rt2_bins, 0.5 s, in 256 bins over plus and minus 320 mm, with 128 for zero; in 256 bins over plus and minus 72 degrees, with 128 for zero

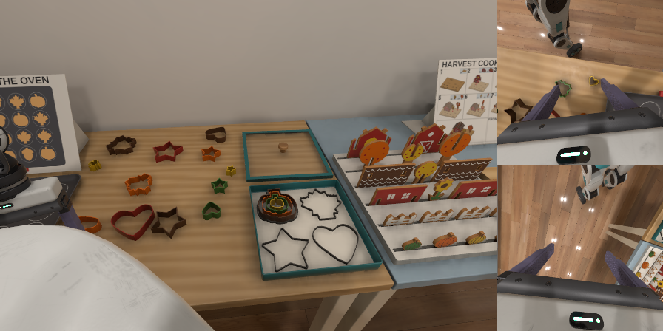R 300 -370 323, 0 0 -100, 56 83 0, 128. L 77 504 76, -10 -20 -97, -89 45 0, 102. Base. Head 40 40. Camera 135 55 529, 59 49 -64, 65 -76 0

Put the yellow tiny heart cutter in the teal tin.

0 128 128 128 128 128 128 0 116 134 126 126 128 124 51 128 128 128 128 128
